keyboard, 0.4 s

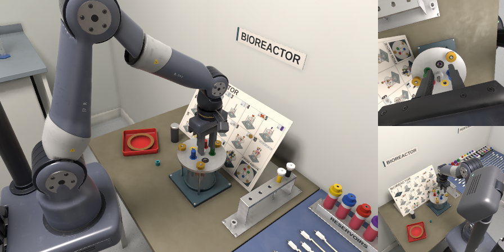R 65 570 646, 0 100 -1, -78 -1 -63, 34. Base. Camera 772, 1 60 80, 100 -2 0

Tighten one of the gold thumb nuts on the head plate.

> d21 r3 w33 q46 j1
